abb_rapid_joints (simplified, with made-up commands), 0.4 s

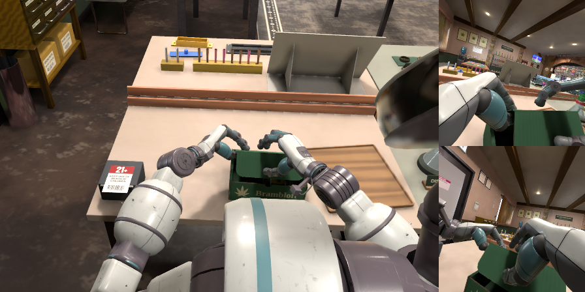R joints 37 17 -37 117 1 -41 42, 683 106 953, 48 52 -71, 77 14 62, 55, tips 20 19 153, 30 94 155, 6 95 155. L joints 35 35 -15 100 82 -34 7, 749 168 924, 20 -81 -55, -93 1 -36, 5, tips 17 -43 153, 27 -63 152, 7 -74 157. Torso joints 490. Base. Camera -138 244 1686, 76 0 -65, 2 -100 3
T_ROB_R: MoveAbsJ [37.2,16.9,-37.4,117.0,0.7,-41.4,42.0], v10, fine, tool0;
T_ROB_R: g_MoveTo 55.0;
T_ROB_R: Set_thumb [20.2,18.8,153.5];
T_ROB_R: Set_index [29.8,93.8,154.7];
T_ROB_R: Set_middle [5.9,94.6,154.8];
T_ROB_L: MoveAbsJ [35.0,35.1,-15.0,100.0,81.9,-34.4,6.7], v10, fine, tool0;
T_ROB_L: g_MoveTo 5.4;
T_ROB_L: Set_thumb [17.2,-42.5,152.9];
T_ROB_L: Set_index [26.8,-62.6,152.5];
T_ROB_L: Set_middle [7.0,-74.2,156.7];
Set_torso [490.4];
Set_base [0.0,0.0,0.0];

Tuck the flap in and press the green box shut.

T_ROB_R: MoveAbsJ [35.0,15.0,-36.3,115.7,-3.9,-38.5,42.2], v30, fine, tool0;
T_ROB_R: g_MoveTo 51.8;
T_ROB_R: Set_thumb [18.2,21.8,152.5];
T_ROB_R: Set_index [29.8,94.0,154.8];
T_ROB_R: Set_middle [5.6,94.5,155.0];
T_ROB_L: MoveAbsJ [35.1,35.3,-15.5,99.7,81.1,-34.9,8.0], v20, fine, tool0;
T_ROB_L: g_MoveTo 0.0;
T_ROB_L: Set_thumb [27.3,-69.6,143.9];
T_ROB_L: Set_index [28.8,-52.6,148.5];
T_ROB_L: Set_middle [6.0,-57.2,149.7];
Set_base [0.0,-0.1,0.0];
